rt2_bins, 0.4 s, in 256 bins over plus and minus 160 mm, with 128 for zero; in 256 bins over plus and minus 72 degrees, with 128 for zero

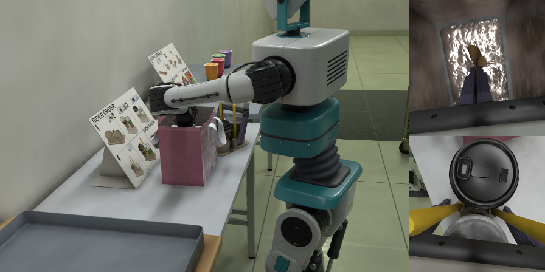R 478 -288 42, 4 31 -95, 99 -15 0, 116. L 485 -16 27, 7 -20 -98, -94 -33 0, 3. Base. Camera -485 1319 775, 52 -77 -36, -84 -54 -5

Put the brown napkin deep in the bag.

0 128 128 128 128 128 128 85 128 128 127 128 128 128 170 128 128 128
